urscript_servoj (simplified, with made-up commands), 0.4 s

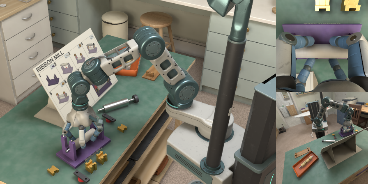R joints -19 -50 26 95 0 59 15, 368 437 60, 0 0 -100, 59 81 0, 55, tips 0 -37 157, 36 0 157, 0 38 157, -37 0 157. Torso joints 509. Base. Camera -579 1028 1090, 59 -55 -59, -67 -74 2
servoj([-0.3254, -0.8718, 0.4612, 1.6577, 0.0005, 1.0228, 0.2597])
rq_move(167)
set_thumb([0.000, -0.037, 0.157])
set_index([0.036, 0.000, 0.157])
set_middle([0.000, 0.038, 0.157])
set_ring([-0.037, 0.000, 0.157])
set_torso([0.509])
set_base([0.000, 0.000, 0.0000])

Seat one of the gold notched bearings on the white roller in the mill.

servoj([-0.3060, -0.8954, 0.4114, 1.5754, 0.0008, 1.1544, 0.2643])
rq_move(125)
set_thumb([0.000, -0.051, 0.157])
set_index([0.051, 0.000, 0.157])
set_middle([0.000, 0.051, 0.157])
set_ring([-0.051, 0.000, 0.157])
